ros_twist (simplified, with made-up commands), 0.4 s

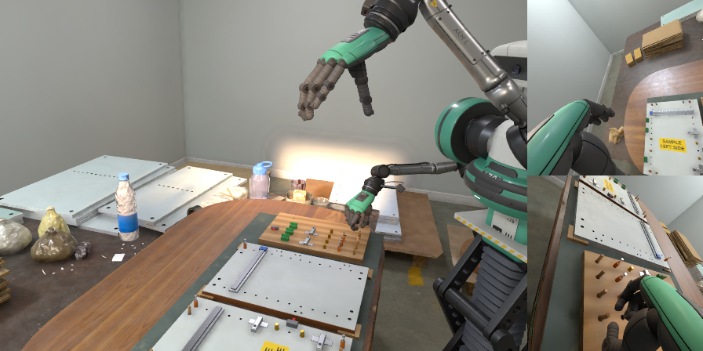R 234 -383 239, 1 -1 -100, 91 41 0, 8, tips 18 30 106, 18 64 108, 7 44 74, -10 40 66, -21 39 59. L 597 142 768, 0 0 -100, -100 0 0, 96, tips 15 12 123, 21 -106 124, 4 -106 125, -13 -107 122, -28 -104 102. Base. Camera 883 765 884, -23 -91 -33, -97 24 2

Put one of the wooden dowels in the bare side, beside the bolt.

right_twist: {linear: {x: 0.002, y: 0.010, z: -0.006}, angular: {x: 0.02, y: 0.00, z: 0.02}}
right_gripper: {position: 0.009}
right_thumb: {thumb_x: 0.000, thumb_y: 0.000, thumb_z: 0.000}
right_index: {index_x: 0.000, index_y: 0.000, index_z: 0.000}
right_middle: {middle_x: 0.000, middle_y: 0.000, middle_z: 0.000}
right_ring: {ring_x: 0.000, ring_y: 0.000, ring_z: 0.000}
right_little: {little_x: 0.000, little_y: 0.000, little_z: 0.000}
left_twist: {linear: {x: 0.000, y: 0.000, z: 0.000}, angular: {x: 0.00, y: 0.00, z: 0.00}}
left_gripper: {position: 0.096}
left_thumb: {thumb_x: 0.000, thumb_y: 0.000, thumb_z: 0.000}
left_index: {index_x: 0.000, index_y: 0.000, index_z: 0.000}
left_middle: {middle_x: 0.000, middle_y: 0.000, middle_z: 0.000}
left_ring: {ring_x: 0.000, ring_y: 0.000, ring_z: 0.000}
left_little: {little_x: 0.000, little_y: 0.000, little_z: 0.000}
cmd_vel: {linear: {x: 0.000, y: 0.000}, angular: {z: 0.000}}
